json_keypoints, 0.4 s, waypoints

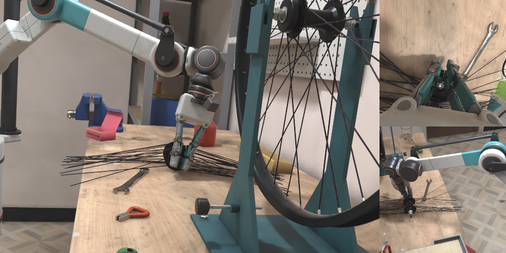R 786 131 42, -3 -31 -95, -75 -62 23, 14. Camera 1303 -672 275, -52 84 -15, 84 54 10
{"arm": {"points": [790.1, 167.8, 156.5, 798.8, 141.7, 38.5, 773.5, 120.5, 46.2]}}

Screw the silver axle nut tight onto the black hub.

{"arm": {"points": [821.7, 194.3, 139.2, 795.7, 139.8, 35.0, 782.6, 129.0, 45.9]}}
